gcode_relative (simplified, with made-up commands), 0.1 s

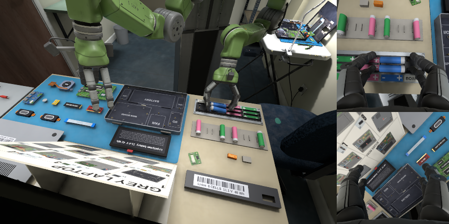R 333 -518 1027, 17 -21 -96, -94 -34 -9, 126, tips 18 -74 147, 18 74 147, -18 74 147, -18 -74 147. L 331 -83 865, 48 -22 -85, -42 -91 0, 75, tips 18 45 147, 18 -46 147, -18 -49 147, -18 50 147. Base. Camera 709 -392 1337, -63 15 -76, 23 97 1

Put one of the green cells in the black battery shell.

T2 G91 G1 X0.0 Y0.0 Z0.0 A0.0 B0.0 C0.0 S75.0
T2 M100 (middle) 0.0 1.3 -0.2
